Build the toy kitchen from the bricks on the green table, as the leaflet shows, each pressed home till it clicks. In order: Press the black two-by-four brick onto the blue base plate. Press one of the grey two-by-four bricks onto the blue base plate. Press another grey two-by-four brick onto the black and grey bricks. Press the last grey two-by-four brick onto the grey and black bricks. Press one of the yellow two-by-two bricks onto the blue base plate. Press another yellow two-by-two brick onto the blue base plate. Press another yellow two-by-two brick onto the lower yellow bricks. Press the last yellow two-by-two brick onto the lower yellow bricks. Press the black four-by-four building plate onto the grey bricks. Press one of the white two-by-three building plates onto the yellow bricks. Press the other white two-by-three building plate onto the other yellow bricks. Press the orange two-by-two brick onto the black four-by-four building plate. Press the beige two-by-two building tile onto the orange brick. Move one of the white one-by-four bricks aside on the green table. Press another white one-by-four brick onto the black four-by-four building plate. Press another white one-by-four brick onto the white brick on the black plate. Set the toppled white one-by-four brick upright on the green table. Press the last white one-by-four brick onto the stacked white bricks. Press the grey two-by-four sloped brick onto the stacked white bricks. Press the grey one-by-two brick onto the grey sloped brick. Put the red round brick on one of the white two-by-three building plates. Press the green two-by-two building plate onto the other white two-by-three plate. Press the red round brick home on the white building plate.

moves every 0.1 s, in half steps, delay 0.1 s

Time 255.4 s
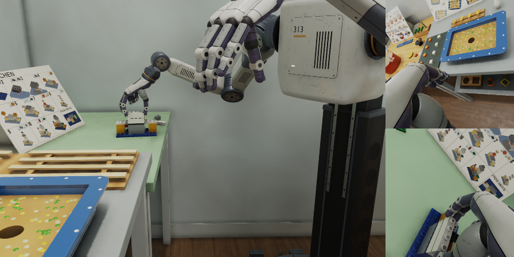C515 R448573582499600502401499489058t515510624i524583625m506583625r490543556l478542551e546554606 L520516381500600500582500558096t515512623i521394624m504394625r487393622l472396602e604514371

R500522502
R500522502
R500522500
R500524500
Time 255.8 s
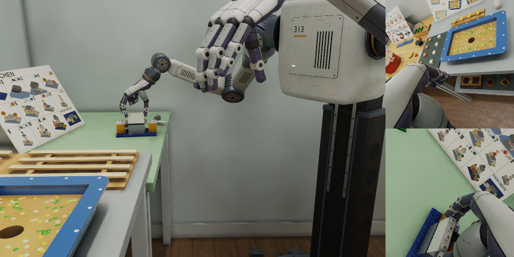C515 R448574582499600502401499489057t514510624i524582625m506583625r490543556l478542551e546554606 L520516381500600500582500558096t515512623i521394624m504394625r487393622l472396602e604514371

R500526502
hold
hold
R498506502t501516499i500492500m500493499
R500510502t500501500i500500501m500499500
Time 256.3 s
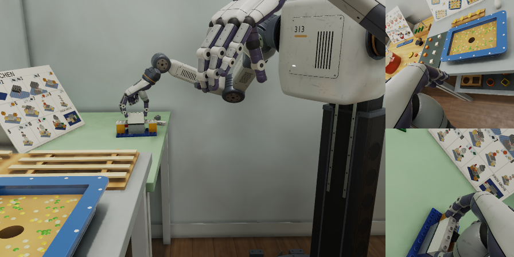C515 R448574582499600502401499489058t514510624i524582625m506583625r490543556l478542551e546554606 L521516381500600500582500558096t515512623i521394624m504394625r487393622l472396602e604515371

Rt500498500i500502500m500502500
R504510500t500497500i499504500m500504500
R502502500t500491500i499510499m500510500r500499502l500499501
R500496500t501492500i500510500m500510500r500500504l501497503
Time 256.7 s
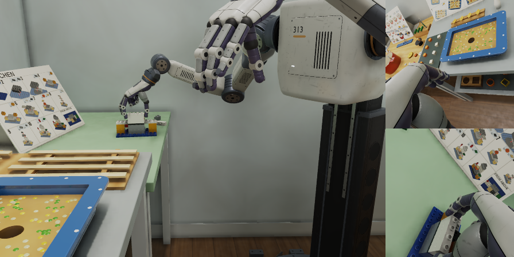C515 R448575582500600502401500489068t514505624i523587625m506588625r490543556l478542551e547555606 L520516381500600500582500558096t515512623i521394624m504394625r487393622l472396602e604514371

R500484500t501496500i500505500m500505500r500499504l501498505
R500476500r500498506
R502472502502502500500i500498500m500498500r500498505l500500502
R502476504t500501500r500499504l500500503
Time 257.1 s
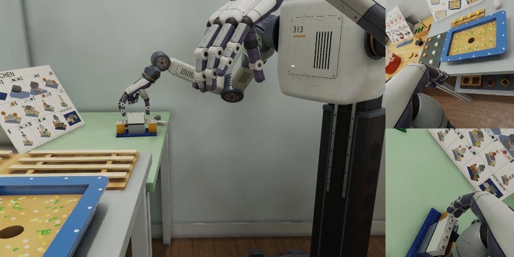C515 R448572582500600502401500489077t515501624i523593625m506593625r490540563l479539556e546553606 L520516381500600500582500558096t515512623i521394624m504394625r487393622l472396602e604514371

R502484504502502500500
Rr500500502l500500503
hold
hold
Ri500501500m500499500
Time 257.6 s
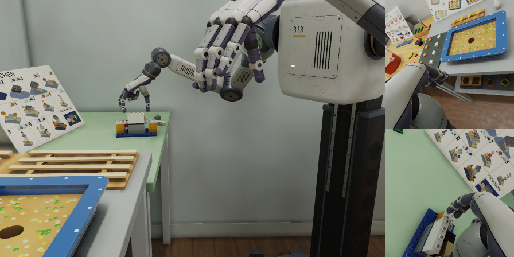C515 R448569583500600503401500490076t515501624i523592625m506592625r490540566l478539559e545553607 L520516381500600500582500558096t515512623i521394624m504394625r487393622l472396602e604514371

Rt500497500i498504500m500488499
Rt500492500i495509500m499463481
Rt500488499i493511499m500456462
Rt500490499i494509498m501468458
Rt500494499
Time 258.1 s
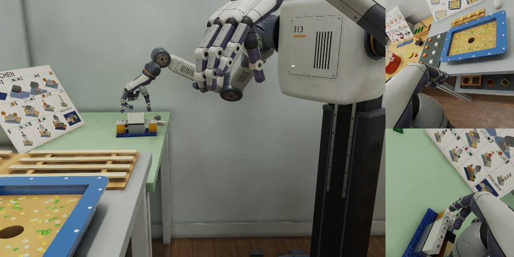C515 R448569583500600503401500490070t515492624i518603625m505550597r490540566l478539559e545553607 L520516381500600500582500558096t515512623i521394624m504394625r487393622l472396602e604514371

hold
Rm500499494
Rm500500495
R504490506504502500500t500505501i499495501
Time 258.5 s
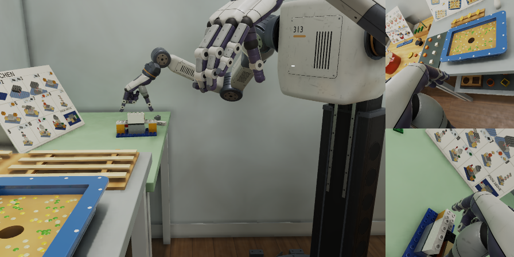C515 R448569583500600503401500490071t515488623i515604624m506543576r490540566l478539559e545553607 L520516381500600500582500558096t515512623i521394624m504394625r487393622l472396602e604514371

R509474519508506501500
R519470541520514501500t500506501i500495500
R534480568534524500500t500505500i500500499
R543498585544532497500
